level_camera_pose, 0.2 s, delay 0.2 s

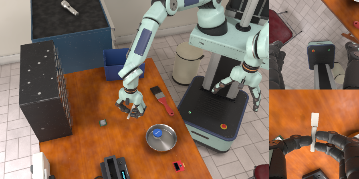R -16 1004 733, 0 100 -1, 94 0 -34, 5, tips 0 -16 159, 15 12 160, -15 12 160. L 441 830 690, 0 100 0, -88 0 48, 152, tips 0 92 177, 15 -91 178, -15 -91 178. Camera 1084, 0 75 66, 100 0 0
R496751433500600499594500466005t500500500i500500500m500500500 L610707422500600500412500548152t500500500i500500500m500500500

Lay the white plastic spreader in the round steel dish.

R516751416500600500596500474000t500503499i500498499m500498499
